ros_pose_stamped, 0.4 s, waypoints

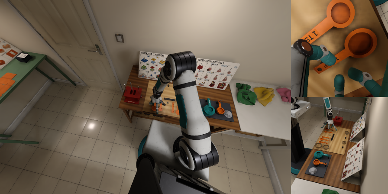R 433 242 46, 0 0 -100, -13 99 0, 29, tips 0 -23 133, 113 -37 129, 13 18 132, -13 18 133, -112 -37 130. Base. Camera 4 209 963, 45 14 -88, 31 -95 0
pose: {position: {x: 0.4333, y: 0.2422, z: 0.0460}, orientation: {x: -0.065, y: 0.998, z: 0.000, w: 0.001}}
gripper: {position: 0.0290}
thumb: {thumb_x: 0.0000, thumb_y: -0.0227, thumb_z: 0.1327}
index: {index_x: 0.1126, index_y: -0.0366, index_z: 0.1290}
middle: {middle_x: 0.0131, middle_y: 0.0182, middle_z: 0.1324}
ring: {ring_x: -0.0133, ring_y: 0.0180, ring_z: 0.1327}
little: {little_x: -0.1123, little_y: -0.0368, little_z: 0.1295}
base: {forward: 0.0000, left: 0.0000, turn_left: 0.000}

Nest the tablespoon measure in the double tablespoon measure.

pose: {position: {x: 0.4344, y: 0.2411, z: 0.0172}, orientation: {x: -0.065, y: 0.998, z: 0.000, w: 0.001}}
gripper: {position: 0.0294}
thumb: {thumb_x: 0.0000, thumb_y: -0.0220, thumb_z: 0.1327}
index: {index_x: 0.1123, index_y: -0.0364, index_z: 0.1295}
middle: {middle_x: 0.0131, middle_y: 0.0183, middle_z: 0.1323}
ring: {ring_x: -0.0132, ring_y: 0.0178, ring_z: 0.1324}
little: {little_x: -0.1124, little_y: -0.0369, little_z: 0.1298}
base: {forward: 0.0000, left: -0.0001, turn_left: 0.000}
